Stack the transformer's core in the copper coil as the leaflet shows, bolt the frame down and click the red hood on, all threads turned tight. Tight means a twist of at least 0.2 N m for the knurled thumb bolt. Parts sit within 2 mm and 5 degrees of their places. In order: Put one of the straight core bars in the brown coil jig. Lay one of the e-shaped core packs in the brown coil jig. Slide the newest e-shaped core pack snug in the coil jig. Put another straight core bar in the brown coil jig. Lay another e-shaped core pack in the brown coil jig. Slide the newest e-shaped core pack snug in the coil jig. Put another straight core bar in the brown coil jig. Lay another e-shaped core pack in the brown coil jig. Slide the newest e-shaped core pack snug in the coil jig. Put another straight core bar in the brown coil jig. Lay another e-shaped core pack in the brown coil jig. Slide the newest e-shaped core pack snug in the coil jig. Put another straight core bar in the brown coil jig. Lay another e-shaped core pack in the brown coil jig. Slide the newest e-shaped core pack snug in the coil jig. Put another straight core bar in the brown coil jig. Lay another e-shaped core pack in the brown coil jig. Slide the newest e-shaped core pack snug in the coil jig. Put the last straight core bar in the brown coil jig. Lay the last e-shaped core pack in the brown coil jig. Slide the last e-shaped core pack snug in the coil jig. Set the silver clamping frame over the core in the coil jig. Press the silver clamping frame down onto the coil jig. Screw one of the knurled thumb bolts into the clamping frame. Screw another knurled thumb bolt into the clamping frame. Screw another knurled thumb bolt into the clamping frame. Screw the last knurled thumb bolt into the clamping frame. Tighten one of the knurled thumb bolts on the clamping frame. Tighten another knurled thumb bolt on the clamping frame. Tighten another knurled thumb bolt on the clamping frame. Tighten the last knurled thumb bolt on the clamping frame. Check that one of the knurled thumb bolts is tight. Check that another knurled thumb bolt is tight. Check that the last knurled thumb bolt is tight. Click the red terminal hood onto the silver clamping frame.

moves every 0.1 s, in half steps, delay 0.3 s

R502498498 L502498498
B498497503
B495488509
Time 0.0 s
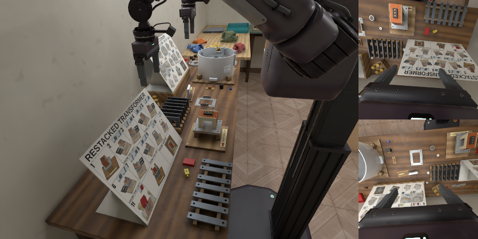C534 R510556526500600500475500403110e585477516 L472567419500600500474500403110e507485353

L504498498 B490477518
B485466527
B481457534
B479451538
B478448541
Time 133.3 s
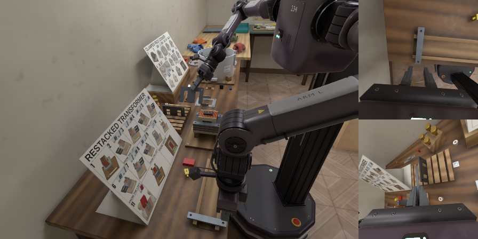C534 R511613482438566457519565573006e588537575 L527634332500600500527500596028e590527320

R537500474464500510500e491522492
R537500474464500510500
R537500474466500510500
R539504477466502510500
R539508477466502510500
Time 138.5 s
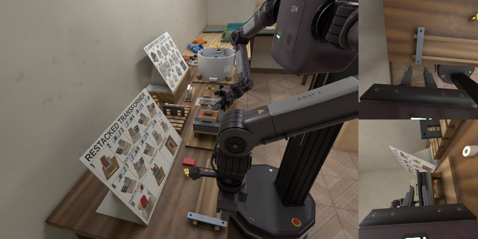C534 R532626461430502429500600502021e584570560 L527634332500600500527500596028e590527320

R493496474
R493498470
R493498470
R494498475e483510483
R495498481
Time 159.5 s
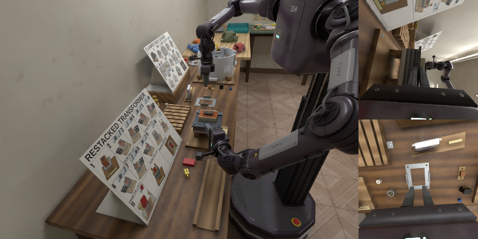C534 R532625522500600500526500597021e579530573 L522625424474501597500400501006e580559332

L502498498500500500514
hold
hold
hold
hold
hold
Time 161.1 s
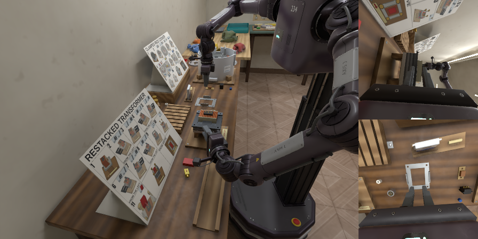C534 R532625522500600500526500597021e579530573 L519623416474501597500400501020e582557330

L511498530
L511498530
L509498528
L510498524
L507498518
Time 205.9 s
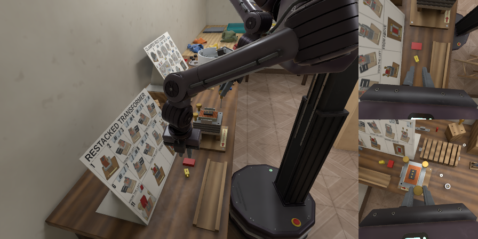C534 R540601445458591497491499600023e542493500 L500621377507596525597500475020e558516339

R506498501
R504500501
R502504500
R502508502
R504510503
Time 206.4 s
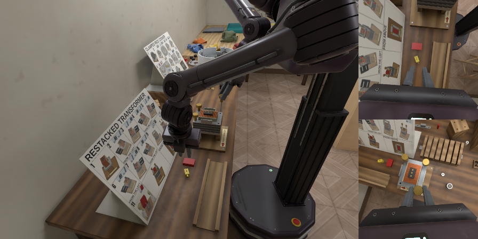C534 R540604445458591496491500600023e541496498 L500621377507597525597500474020e558516339

R504510503
R504508503
R504510501
R502510500
R502510502
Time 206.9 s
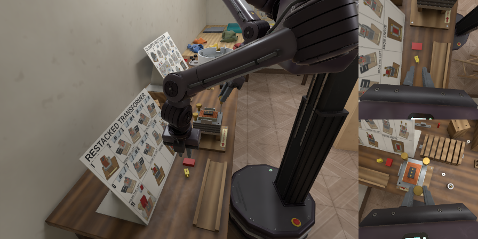C534 R540606445458591496491500600023e541498497 L499621377507596525597500475020e558516339

R504510503
R504510503
R504510501
R504510501
R504510503
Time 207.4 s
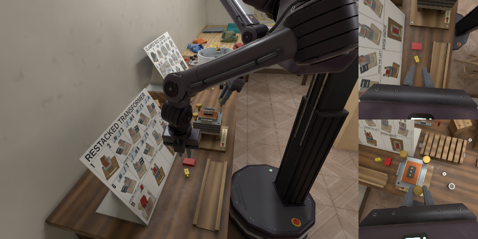C534 R540609445458590496491500600023e540500496 L499621377507596525597500475020e558516339

R504510503
R504510501
R504510501
R504510501
R504510501
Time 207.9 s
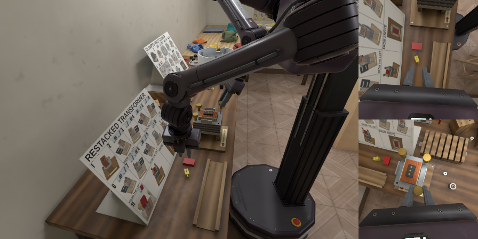C534 R540613445458591496491500600023e539502495 L499621377507596525597500475020e558516339

R504510501
R504510503
R504508503
R504508503
R504510501
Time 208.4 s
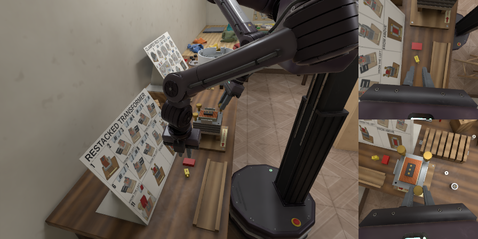C534 R540616445458590496491500600023e539504493 L499621377507596525597500475020e558516339

R504506501
hold
hold
R504498503
hold
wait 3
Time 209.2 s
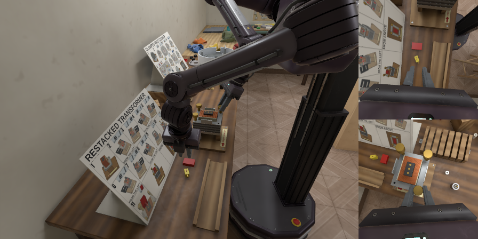C534 R540618445458591496491500600023e538506493 L499621377507596525597500475020e558516339

hold
hold
hold
R502498502500500500511
hold
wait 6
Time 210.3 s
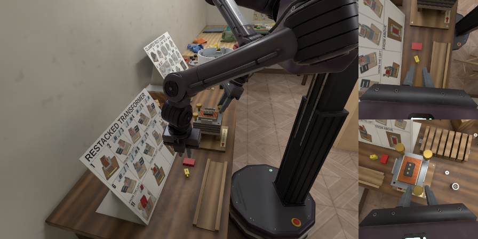C534 R540618445458591496491500600034e538506493 L499621377507597525597500475020e558516339

R492462509
R476428520500502500500
R450440538500506500500
R427468552500508500500
R414490559500510500500
R410504559500510500500e508500567
R410508559500510500500
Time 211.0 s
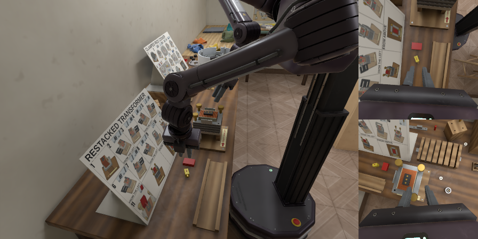C534 R534607449458591497493500600034e540499504 L500621377507596525597500475020e558516339

R412506559500510502500
R416508560500510502500
R414508559500508500500e504532547
R412508559500508500500e502540545
R412508559500510500500e500544535
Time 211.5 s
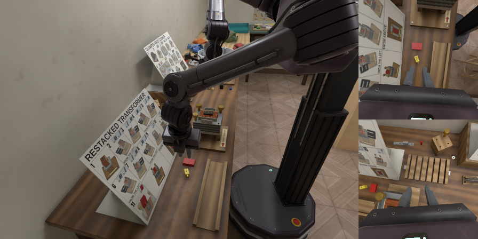C534 R506608466458591502504500600034e542499522 L499621377507596525597500475020e558516339

R414508559500510502500e498538522
R414510559500510502500e497538516
R414512557500510502500e493544507
R414516557500510500500
R414518557500510500500
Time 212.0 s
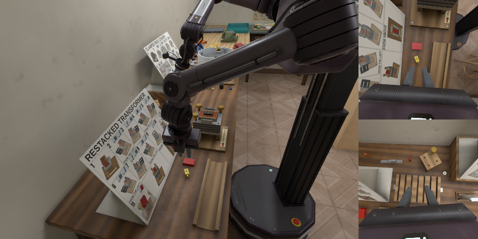C534 R481611482458591505512500599034e543508533 L499621378507597525597500475020e559516339

R415518556500508502500e484546477
R417522556500508502500
R423528553500510502500
R444542537
R472556519500502502500
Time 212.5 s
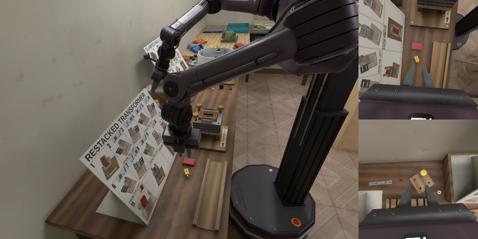C534 R456616497459591509521500598034e540519531 L499621377507597525597500475020e559516339

R491538506500502502500
R500510500
hold
hold
hold
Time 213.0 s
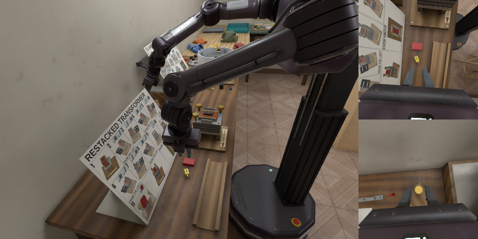C534 R445627504459591511526500597034e537530522 L499621378507597525597500475020e559516339

hold
R504512503
R503526505
R504528503
R504524503
R506518501
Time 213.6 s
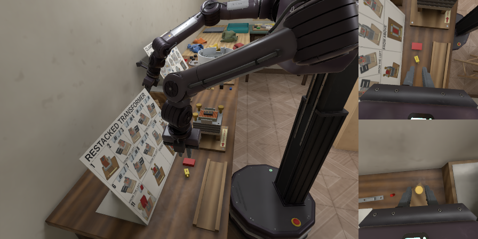C534 R445628504459591511526500597034e537531522 L499621377507597525597500475020e559516339

R504512501
hold
hold
hold
R504498503500500500466
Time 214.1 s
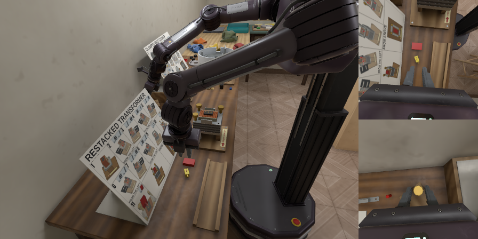C534 R445634504459591511526500597034e537535520 L499621378507597525597500475020e559516339

hold
hold
hold
hold
hold
hold
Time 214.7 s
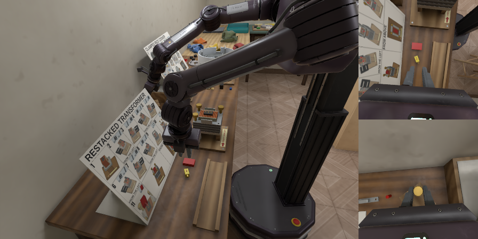C534 R445634504459591511526500597024e537536519 L499621377507597525597500475020e559516339

hold
R506454501
R506408501
R504386503
R509392498
R526408478500498498500
R550428458500494498500e513446519
R567448443500492500500
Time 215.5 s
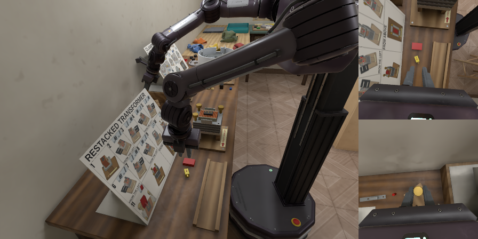C534 R445619504459590511525500597023e538526525 L499621378507596525597500474020e559516339

R575462436500492500500
R577474433500492500500
R580482431500492500500
R580484431500492500500
R580484431500490498500
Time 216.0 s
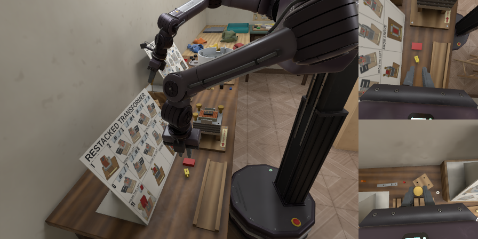C534 R459601492458590509520500598023e541512532 L499621377507596525597500475020e559516339

R580482429500490498500
R580482429500492500500e494482475
R580482431500492500500e494480468
R580482431500492500500
R580484431500492500500
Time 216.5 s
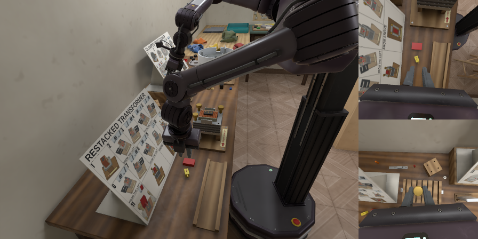C534 R480596473458591505512500599023e542508531 L499621378507596525597500475020e559516339

R580484431500490500500e496468446
R580482431498490498500e501456437
R580482431500492498500e504456432
R580482431500492500500e507460428
R579484433500490500500e516458424
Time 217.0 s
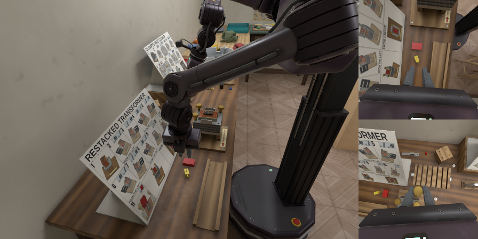C534 R502592454457590502504500600023e541502520 L499621377507596525597500475020e559516339

R579496433500490500500e514472423
R577510437500492500500e506496424
R565536447498494500500e499518429
R550558458498494500500
R529564477
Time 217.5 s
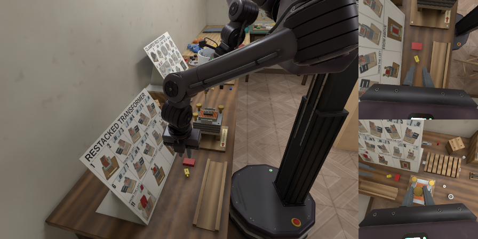C534 R524588435457590498495499600023e544490500 L500621377507596525597500475020e558516339

R511556494
R504532503
R503508505500500500500
R504500503
hold
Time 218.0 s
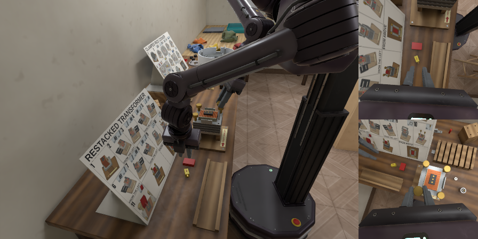C534 R534603425458590496491500600023e543498484 L499621377507596525597500475020e558516340

hold
R502502500
R502506500
R502510502
R504510503
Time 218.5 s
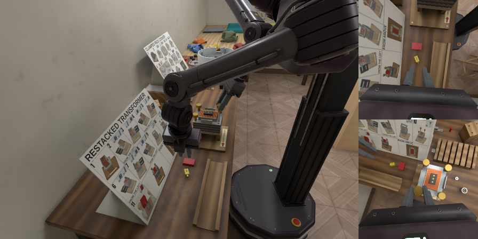C534 R535604425458591496491500600023e543499484 L499621377507596525597500475020e558516339

R504508501
R502508502
R502510502
R502510502
R502510502
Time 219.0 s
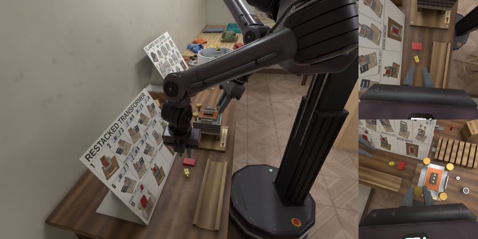C534 R535607425458591496491500600023e542501483 L499621377507597525597500475020e558516339

R504510503
R504510503
R504510501
R504508501
R504508503
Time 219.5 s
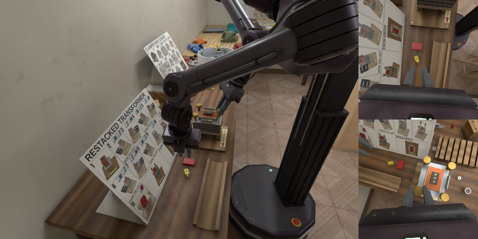C534 R534610425458591496491500600023e542503482 L499621377507596525597500475020e558516339

R504510503
R502510500
R502510500
R504510503
R504510503e493518505
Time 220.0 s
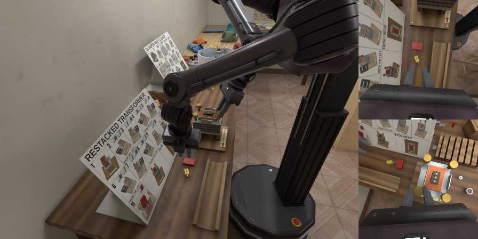C534 R535613425457590496491500600023e542504481 L499621377507596525597500475020e558516339

R504510503e493520505
R504510503e493518507
R504510501e495514503
R502508500e495516503
R504504501
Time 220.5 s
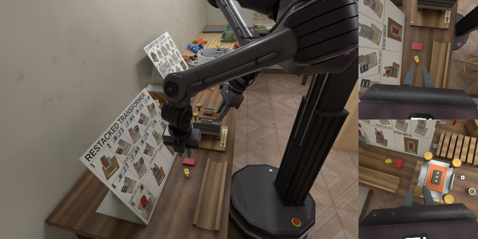C534 R534616425457590496491500600023e541508481 L499621377507596525597500475020e558516339

hold
hold
R502498500
hold
hold
hold
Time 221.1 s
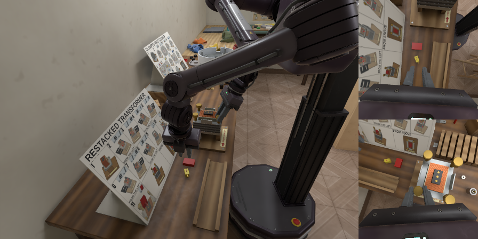C534 R534618425457590497491500600023e540511481 L499621377507597525597500475020e558516339

R502498502
hold
hold
hold
R502498502500500500511
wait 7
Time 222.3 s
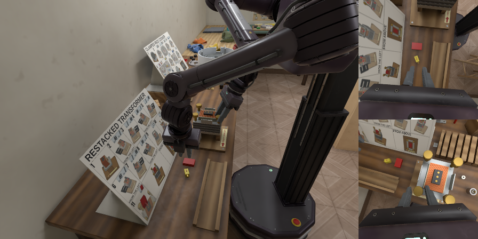C534 R534618425458590497491500600034e540510481 L499621377507596525597500475020e558516339

R504502501516462491500
R506502499532424483500e497492518
R504500501534410480500e494498523
R504500501532406479500
R504500503528406481500
R506498503524404480500
R506496503518404479500
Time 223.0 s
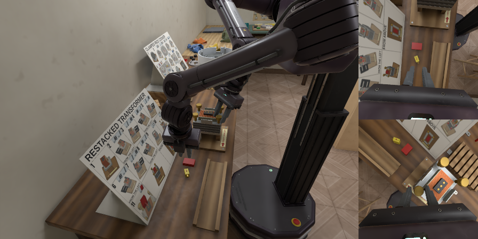C534 R535618425471596497440484579034e539509484 L499621377507596525597500475020e558516339

R504498503514404478500
R502498502510402477500e502494500
R504498503508402479500e500502500
R504498503504402489500e498506502
R504498503501402496500e498506500
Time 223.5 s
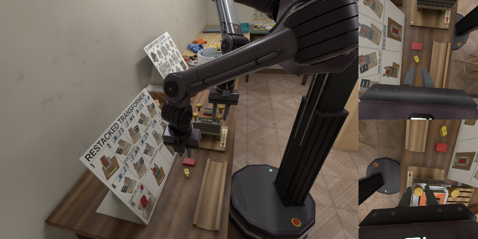C534 R535618425492600499400492497034e541503485 L500621377507596525597500475020e558516339

R504498503500404500500e501500496
R502498502500404500500e501502496
R502498500500402500500
R502500502500410500500
R504500503500444500500
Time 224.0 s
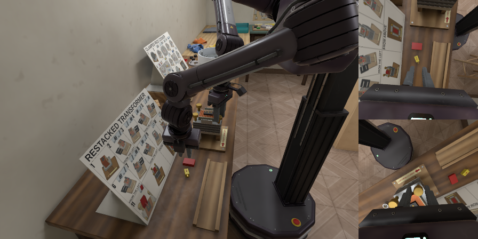C534 R535618425500600500443500418034e541503485 L499621377507597525597500475020e558516339

R504498503500480500500
hold
hold
hold
hold
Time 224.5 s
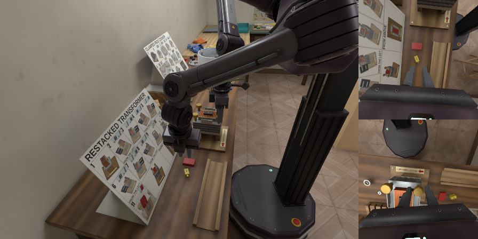C534 R536618425500600500493500400034e543500483 L499621377507596525597500475020e558516339

R502498500500500500482
hold
hold
hold
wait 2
R502500500500526500500
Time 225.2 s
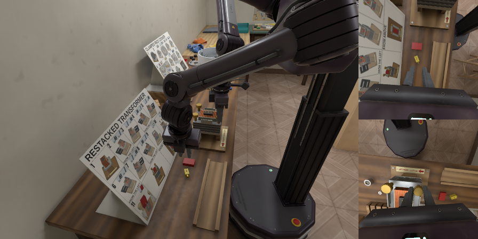C534 R536618425500600501493501400024e543500483 L499621377507597525597500475020e558516339

R502500500500568502500
R502500502498596502500
R502500502498606500500
R502500502500608500500
R502500502500606500500
R504500503500606500500
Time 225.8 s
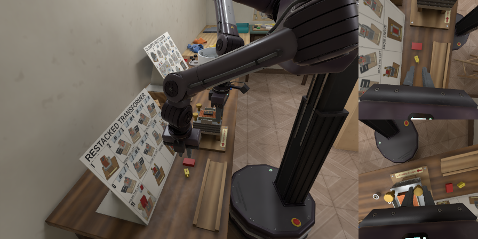C534 R535618425500600500451500413024e541504486 L499621377507596525597500475020e558516339

R504500503500606500500
R504500503500606500500
R504500503500606500500
R504500503500606500500
R504500503500608500500e497518506
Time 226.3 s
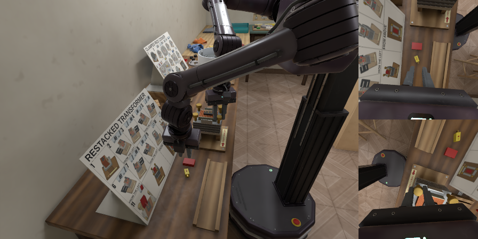C534 R535618425500600500400500495024e537513491 L499621377507596525597500475020e558516339

R506500503500606500500e500506500
R506500503500606500500e500502498
R506500503500606500500e501502496
R506500501500606500500e501498492
R506500501500606500500
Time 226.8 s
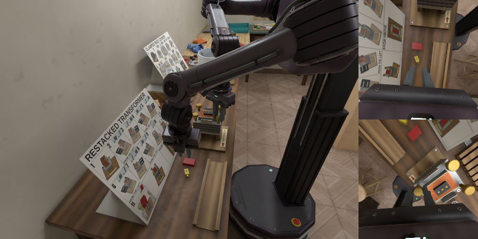C534 R535618425500600500444500583024e536520493 L499621377507597525597500475020e559516339

R506500501500606500500e501502494
R506500501500606500500e501496494
R506500501500606500500e501498494
R506500501500606500500e501502496
R504500501500606500500e501504496
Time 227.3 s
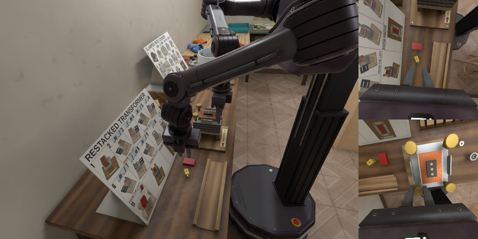C534 R535618426500600500541500591024e536520493 L499621378507597525597500474020e559516339

R504500499500606500500e498508500
R504500499500606500500e498508500
R504500499498606500500e500498498
R504500499498606500500e500504500
R504500499500606500500e501500494
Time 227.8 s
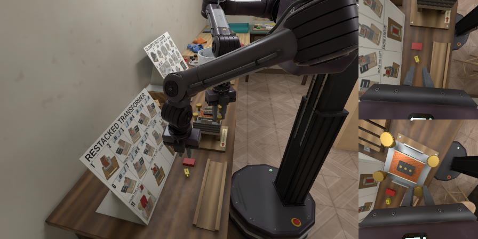C534 R535618426500600500599500514024e536520493 L500621377507596525597500475020e559516339

R502500500500606500500e501502496
R502500500498582500500
R502500500500540500500
hold
hold
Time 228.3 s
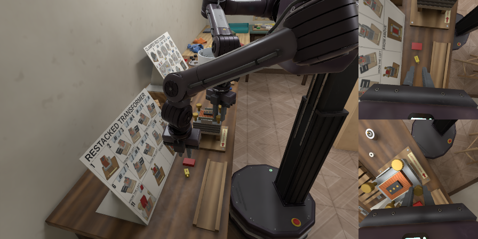C534 R535618426500600501564500423024e536520493 L499621377507597525597500474020e559516339

hold
R502500500498500500510
R502500500498500500509
hold
hold
hold
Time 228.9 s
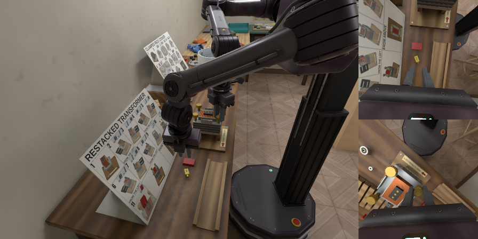C534 R535618426500600500549500413024e536522494 L499621377507596525597500475020e559516339

hold
R504498503500476502500
R504498503500432502500
R502498502500402500500e504470487
R502498502500394500500
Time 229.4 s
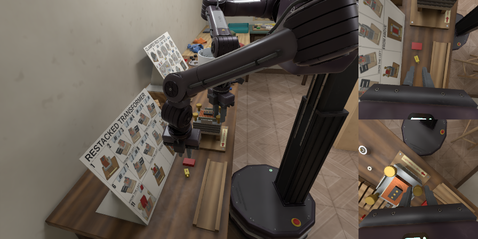C534 R535618425501600500550500413033e535522494 L499621377507596525597500475020e559516339

R502498502500394500500
R504498503500394500500e510464481
R502498502500394500500
R502498502500394500500
R502498500500394500500
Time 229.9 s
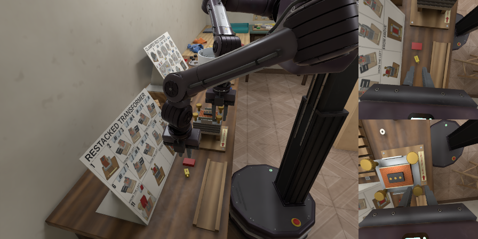C534 R536618425500600500598500480033e537515491 L499621377507596525597500475020e558516339

R502498500500394500500e514466478
R502500502500394500500e511476484
R504498503498394500500e505490493
R504498503498394500500e500500500
R501498504500394500500e498506502
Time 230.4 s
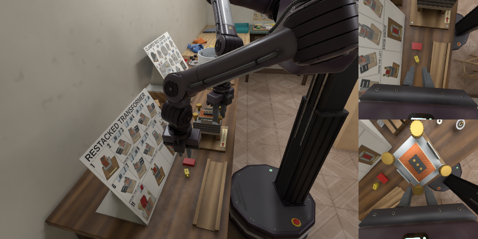C534 R535618425500600500569500572033e540505486 L499621377507597525597500475020e558516339

R502500502500394500500e501502496
R502500502500394500500e501500496
R502498502500394500500e498504500
R502498500500394500500e498506502
R502498502498394500500e500502498
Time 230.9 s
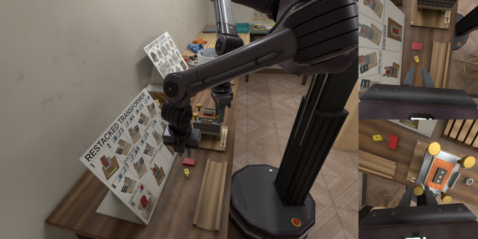C534 R536618425500600500485500599033e541503485 L499621377507597525597500475020e558516339

R502498502498394500500e500500498
R502498502500394502500e500500498
R504500503500394500500e501502496
R504500503500394500500e498506498
R502498502500394500500e498504500
